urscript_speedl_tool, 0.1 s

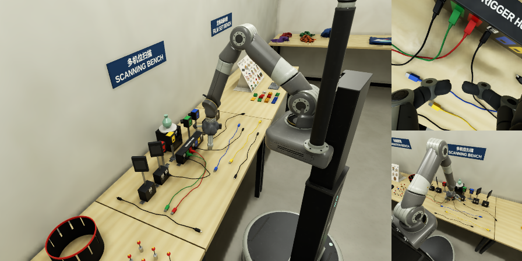R 14 872 1224, -9 100 -3, 1 3 100, 17, tips 0 -21 158, 30 124 157, 0 19 160, -30 125 157. Base. Camera 956, -4 52 85, 100 8 0

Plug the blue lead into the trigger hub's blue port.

speedl(in_tool([-0.088, -0.123, -0.019, 0.02, -0.01, -1.15]), a=5)
rq_move(227)
set_thumb([0.000, 0.000, 0.000])
set_index([0.000, 0.000, 0.000])
set_middle([0.000, 0.000, 0.000])
set_ring([0.000, 0.000, 0.000])
set_base([0.000, 0.000, 0.00])
